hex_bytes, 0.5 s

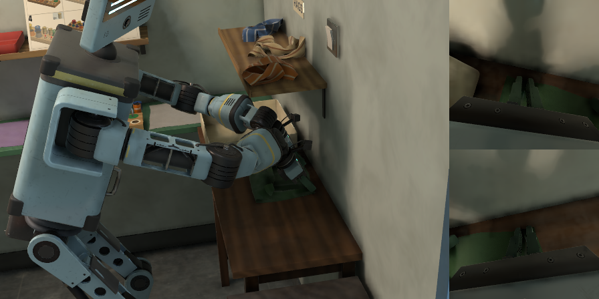R 195 977 1641, 58 81 8, 15 0 -99, 11. L 184 977 1808, 58 81 8, 14 0 -99, 11. Base. Camera 994, -3 45 89, 100 8 0

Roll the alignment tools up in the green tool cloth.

8017CE801807803800FCC80083B8007F78117FEFB6800800800
